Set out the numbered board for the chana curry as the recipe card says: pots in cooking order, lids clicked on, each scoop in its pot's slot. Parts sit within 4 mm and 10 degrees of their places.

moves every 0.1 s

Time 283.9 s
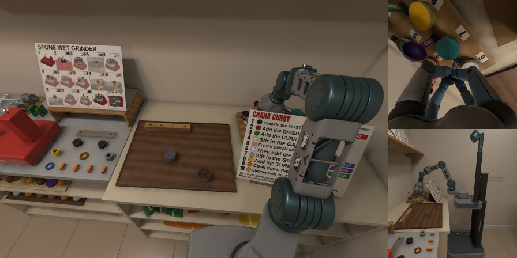C548 R583651404498596529400498498017t500483656i507500656m500519656r482500657e574558320 E505548

Rm502476486
Rm502476486
Rt500511495i488500494m502482490r518500491
Rt500504498i496500498m501494497r506500497
Rt500499500i501500500m500501500r499500500
Rt500497500i503500500m500503500r497500500
Rt500495500i505500500m500504500r496500500
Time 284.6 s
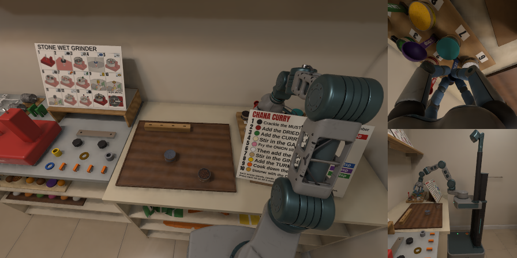C548 R583651404498596529400498498022t500481657i510500657m500522657r479500657e574558320 E505548

Rt500489500i520500500m500510500r491500499
Rt500492501m500508501r492500500
Ri514500501m500503501r495500500
R500497499i505500501
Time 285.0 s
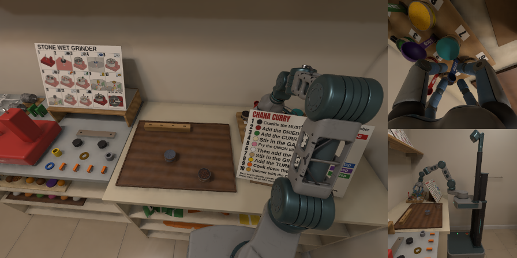C548 R583651404498596529400498498038t500472657i527500657m500529657r472500657e574558320 E505548

R500487497
R500473495
R498458496500499500500
R496453498500498500500
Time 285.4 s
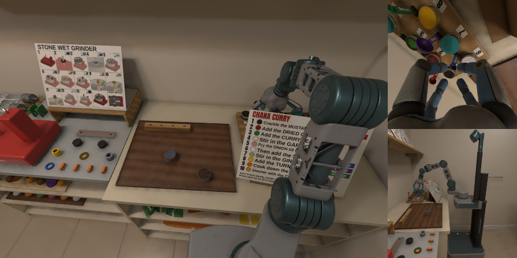C548 R583638402498595530400498497037t500472658i528500658m500528658r472500657e573555316 E505548

R496467500
R498487500499499500500
R500499501
hold
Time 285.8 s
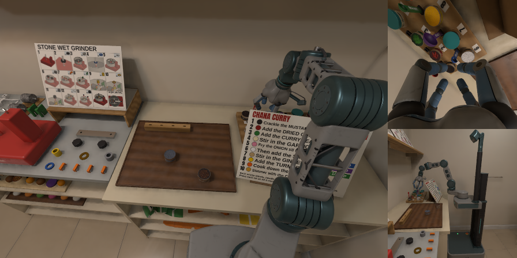C548 R582633402497596529400498496037t500472658i528500658m500528658r472500657e572554314 E505548

hold
R479491501500498500500t500488500i512500500m500512500r488500500
R458484502500496500500t500476500i524500500m500524500r477500500
R443486503500495500500t500467500i534500500m500534500r467500500
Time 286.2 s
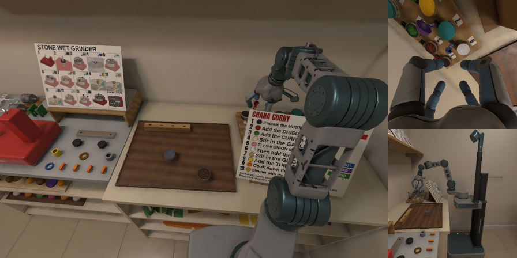C548 R571628403496596529400498492069t500455658i543500658m500543658r457500658e569554313 E505548

R442495503500495500500t500475500m500527500r474500500
R443500504500495500500i516500499
R442500503500495500500i507500499
R441499503500494500500r497500500
